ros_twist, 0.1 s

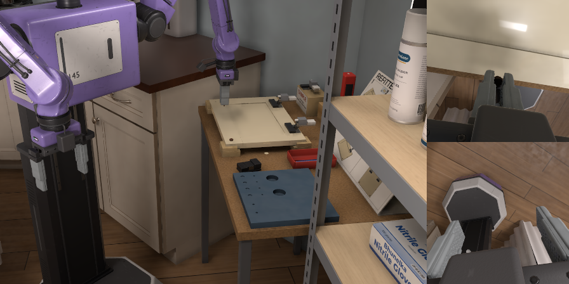R 340 -250 981, 0 0 -100, -1 -100 0, 94. L 149 523 888, 0 -1 -100, 77 -64 1, 11. Base. Camera 1246 -756 1548, -60 67 -44, 74 67 1

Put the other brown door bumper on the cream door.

right_twist: {linear: {x: 0.000, y: 0.000, z: 0.000}, angular: {x: 0.00, y: 0.00, z: 0.00}}
right_gripper: {position: 0.094}
left_twist: {linear: {x: -0.182, y: 0.146, z: 0.004}, angular: {x: 0.02, y: 0.02, z: 0.02}}
left_gripper: {position: 0.008}
cmd_vel: {linear: {x: 0.000, y: 0.000}, angular: {z: 0.00}}
